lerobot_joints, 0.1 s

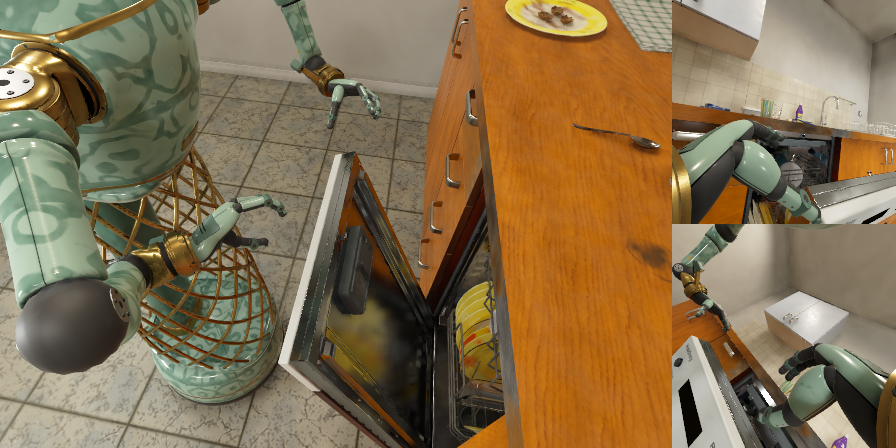R joints 80 50 11 134 -90 89 -60, 279 -102 845, 70 45 -55, 35 46 82, 48, tips 13 9 105, 18 70 105, 4 70 105. L joints 80 70 33 87 59 -68 -115, 357 223 825, 18 -91 -37, -89 0 -46, 81, tips 13 10 103, 18 -89 104, 3 -89 105. Torso joints 627. Camera 433 -452 1303, -9 63 -77, 98 18 3
{"right_j1.pos": 79.8, "right_j2.pos": 50.1, "right_j3.pos": 11.5, "right_j4.pos": 134.4, "right_j5.pos": -89.9, "right_j6.pos": 89.3, "right_j7.pos": -60.3, "right_grip.pos": 60, "right_thumb_x.pos": 12.8, "right_thumb_y.pos": 8.8, "right_thumb_z.pos": 104.6, "right_index_x.pos": 17.7, "right_index_y.pos": 69.5, "right_index_z.pos": 105.3, "right_middle_x.pos": 3.5, "right_middle_y.pos": 69.9, "right_middle_z.pos": 105.1, "left_j1.pos": 80.0, "left_j2.pos": 69.9, "left_j3.pos": 32.9, "left_j4.pos": 87.2, "left_j5.pos": 59.4, "left_j6.pos": -68.2, "left_j7.pos": -115.0, "left_grip.pos": 100, "left_thumb_x.pos": 12.7, "left_thumb_y.pos": 10.3, "left_thumb_z.pos": 103.3, "left_index_x.pos": 17.8, "left_index_y.pos": -89.0, "left_index_z.pos": 104.3, "left_middle_x.pos": 3.4, "left_middle_y.pos": -89.5, "left_middle_z.pos": 105.3, "t1.pos": 627.3}

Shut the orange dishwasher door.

{"right_j1.pos": 80.6, "right_j2.pos": 50.5, "right_j3.pos": 11.1, "right_j4.pos": 135.2, "right_j5.pos": -90.0, "right_j6.pos": 89.0, "right_j7.pos": -60.6, "right_grip.pos": 60, "right_thumb_x.pos": 12.8, "right_thumb_y.pos": 8.7, "right_thumb_z.pos": 104.6, "right_index_x.pos": 17.7, "right_index_y.pos": 69.6, "right_index_z.pos": 105.6, "right_middle_x.pos": 3.5, "right_middle_y.pos": 69.7, "right_middle_z.pos": 104.8, "left_j1.pos": 80.9, "left_j2.pos": 70.7, "left_j3.pos": 33.0, "left_j4.pos": 88.1, "left_j5.pos": 58.7, "left_j6.pos": -67.4, "left_j7.pos": -114.7, "left_grip.pos": 100, "left_thumb_x.pos": 12.7, "left_thumb_y.pos": 10.2, "left_thumb_z.pos": 103.3, "left_index_x.pos": 17.8, "left_index_y.pos": -89.0, "left_index_z.pos": 104.3, "left_middle_x.pos": 3.4, "left_middle_y.pos": -89.4, "left_middle_z.pos": 105.3, "t1.pos": 604.2}
